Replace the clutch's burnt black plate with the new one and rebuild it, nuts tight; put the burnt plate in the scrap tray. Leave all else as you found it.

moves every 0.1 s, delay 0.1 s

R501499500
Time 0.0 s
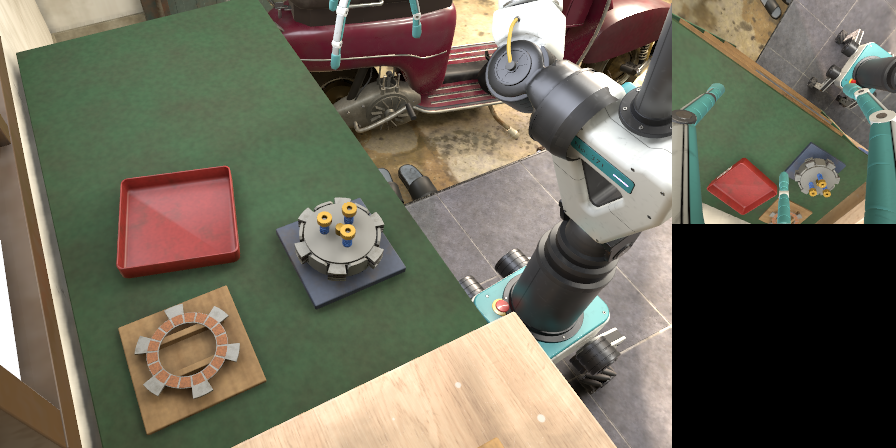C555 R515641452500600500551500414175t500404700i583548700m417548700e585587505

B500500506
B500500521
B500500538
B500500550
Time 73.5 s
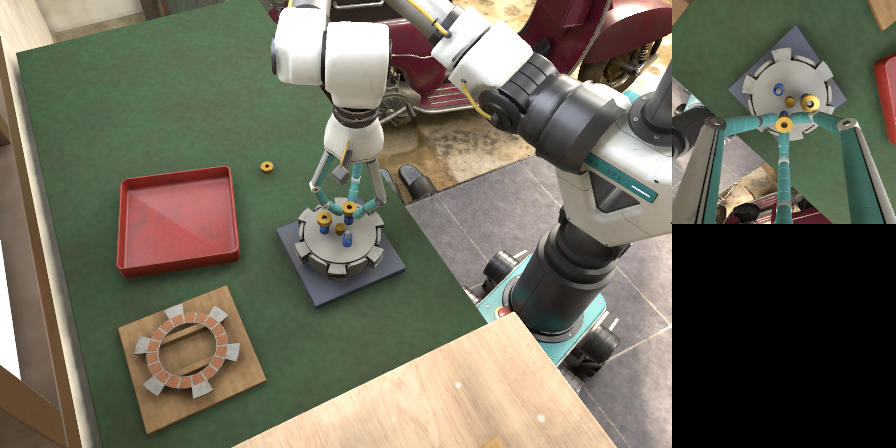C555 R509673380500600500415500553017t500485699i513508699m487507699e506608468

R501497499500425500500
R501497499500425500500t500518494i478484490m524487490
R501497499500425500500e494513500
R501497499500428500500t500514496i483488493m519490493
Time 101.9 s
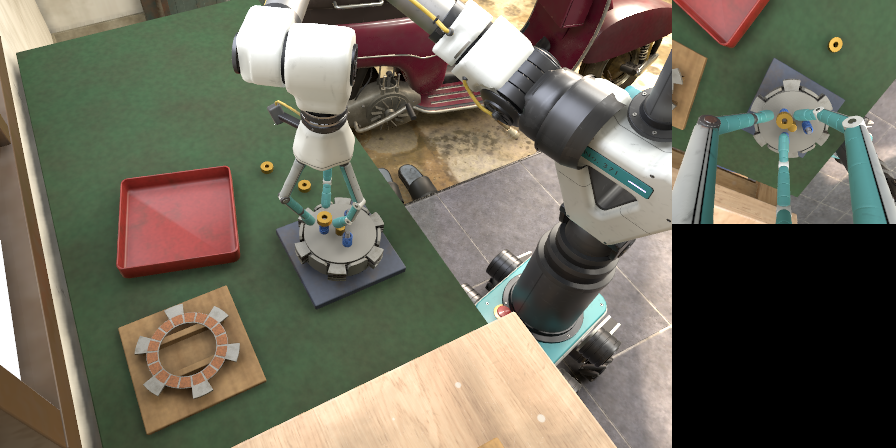C555 R498671375500600500598500520033t500477699i520511699m480511699e506602463

R502501500500575500500t500502500i499500500m501500500
R502503500500576500500t500505499i493496498m506497498e505492500
R501504500500576500500t500499501i502501501m499501501
R501505500500576500500e505492499
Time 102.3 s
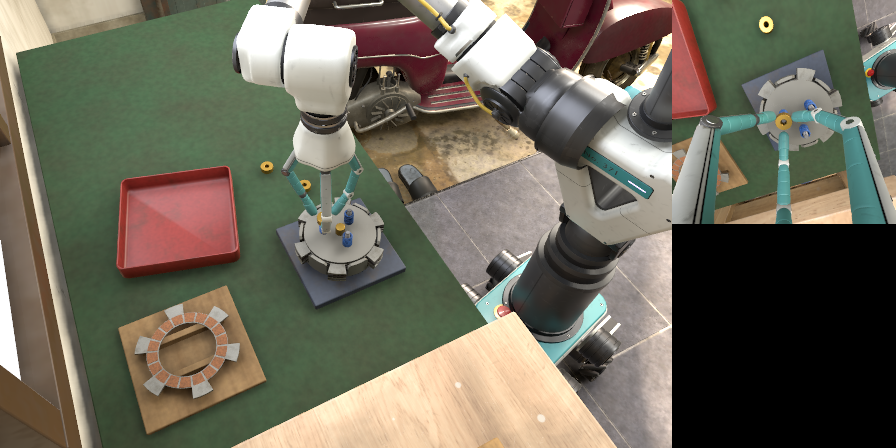C555 R498672375500600500577500436023t500482699i515509698m485509698e508598464

R501504500501571500500e506490499
R501502500501551500500e504493499
R501500500500528500500t500503500i497498500m502499500
R502499500500511500500t500506500i495497500m504498500
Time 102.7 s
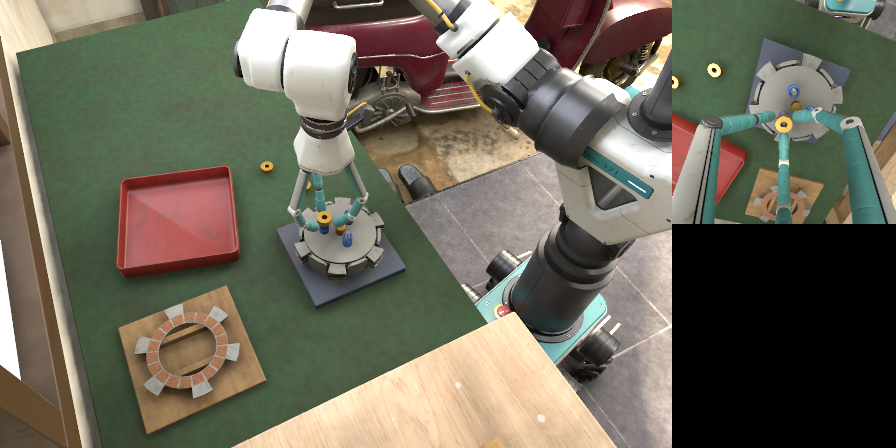C555 R498673375500600500513500401028t500479700i518510700m482510700e510595463

R502499500500504500500m504498500
Rt500506500i495497500m504498500
Rt500504498i495497498m504498498
Rt500511496i486492494m513493495
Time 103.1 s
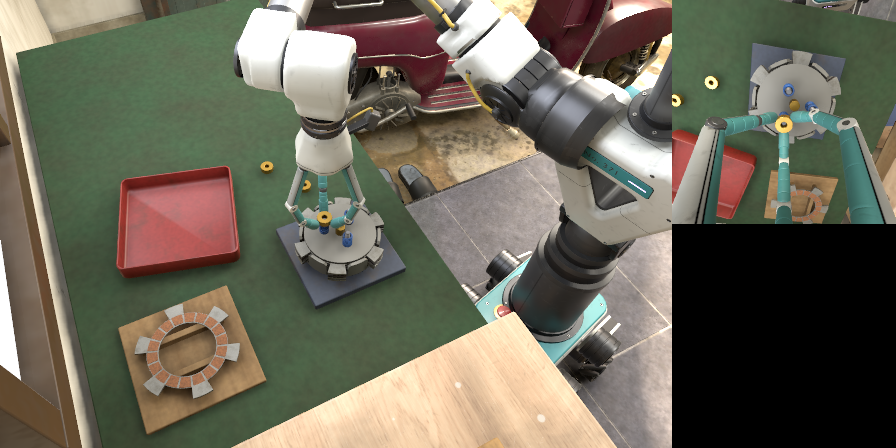C555 R498673375500600500507500400020t500484700i514508700m486508700e510595463

Rt500518493i478487490m522487491
Rt500520492i475486488m524486489
Ri475486489m523486490
R501498500500487500500t500516494i479488491m519488492
R501498499500463500500t500513496i483490493m516490494
R501498499500442500500e491515502
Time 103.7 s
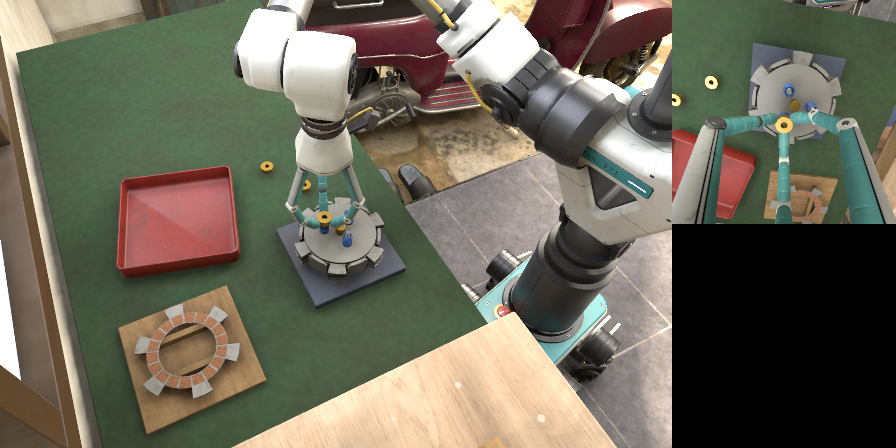C555 R498674375500600500515500401017t500485699i513508699m486507699e510595463

R501498499500430500500m517492494
R501498500499427500500
R501498500499426500500t500516495i481488492m519490492e491517502
R502498499499425501500t500516494i480487491m520489491
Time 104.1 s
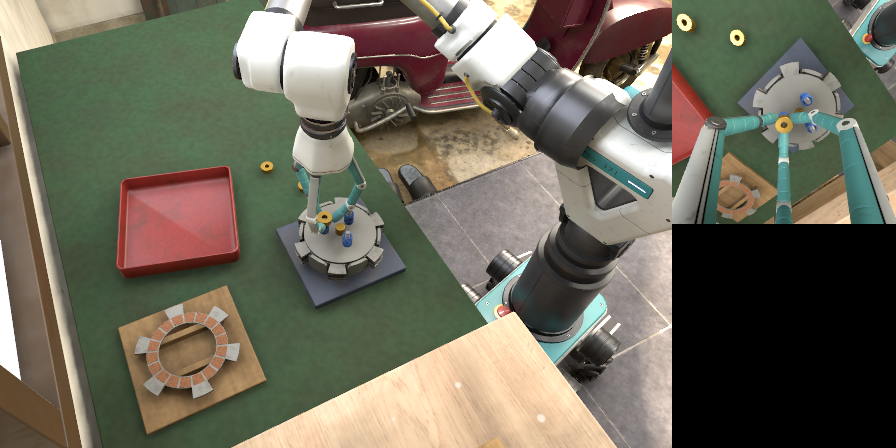C555 R498673375501600500581500442018t500485699i513508699m486508699e507600464

R502498499500425501500
R502498499500425501500t500518493i477485489m523488490e493513499
R502498499500425500500t500518494i477485490
R501498500500425500500t500519493i476485489m523487490
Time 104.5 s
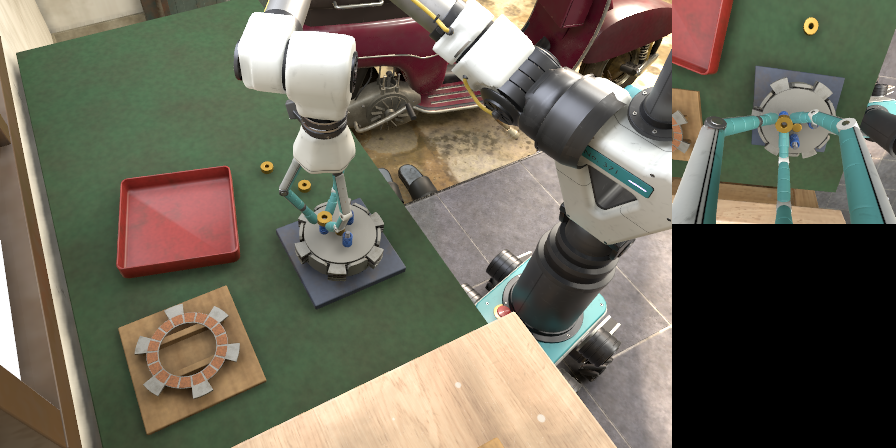C555 R498674375500600500596500527017t500485699i513508699m487508699e505604463

R502498500500426500500e494513501
R502498500500426500500
R502498500500425500500t500516495i480487491m520489492
R502498500500425500500t500513496i483489493m516491494e494514501
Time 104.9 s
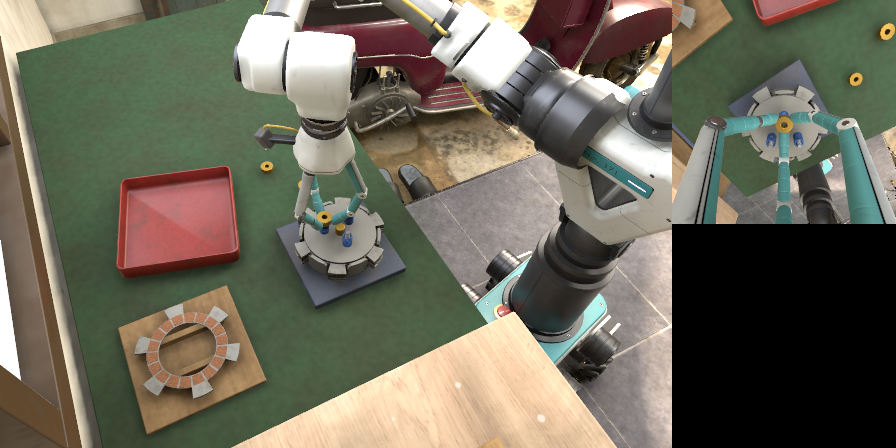C555 R498673375500600500551500586017t500485699i513508699m487507699e504606463

R502498500499425500500t500514496i482488492m518491493
R501498500499426500500
R501498500500426500500
R502498500500425500500t500513496i484489493m517491494e496510501
